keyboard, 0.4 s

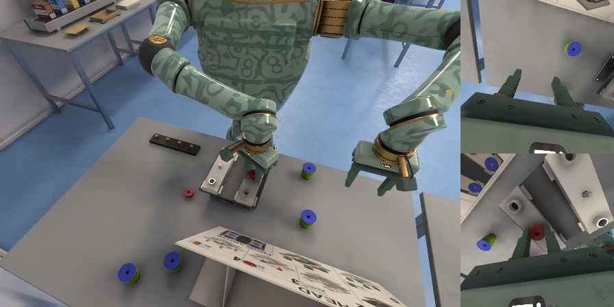R 52 545 392, -1 100 0, -67 0 74, 28. L 314 488 310, 1 100 -1, -93 1 36, 62. Base. Camera 655, -2 76 65, 100 3 0

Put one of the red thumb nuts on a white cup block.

R> q22 z15
